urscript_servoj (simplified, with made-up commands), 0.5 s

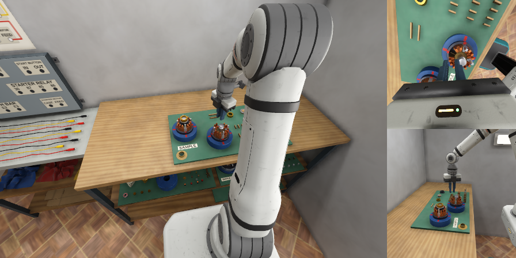R joints 10 19 111 0 50 57, 526 -84 154, 0 -1 -100, -92 -40 0, 14. Torso joints 451. Base. Camera 1 137 680, 66 -11 -74, -17 -99 0
servoj([0.1775, 0.3316, 1.9395, -0.0081, 0.8686, 0.9909])
rq_move(221)
set_torso([0.451])
set_base([0.000, 0.000, 0.0000])

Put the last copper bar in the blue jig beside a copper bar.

servoj([0.4455, 0.3434, 1.9169, -0.0031, 0.8771, 0.8527])
